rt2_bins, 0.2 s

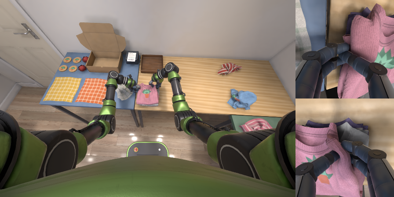R 603 -57 73, 0 14 -99, -3 -99 -14, 0, tips 0 -11 143, 12 2 146, -12 3 146. L 582 86 48, 0 -42 -91, 0 -91 42, 0, tips 0 -2 141, 12 -1 144, -12 -1 144. Base. Head 0 63. Camera 98 1 852, 45 0 -89, 0 -100 0

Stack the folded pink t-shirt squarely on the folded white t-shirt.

0 128 122 129 128 130 124 255 128 128 128 128 128 128 128 128 128 128 126 128 128 128 128 255 128 128 128 128 128 128 128 128 128 128 128 128 128 128
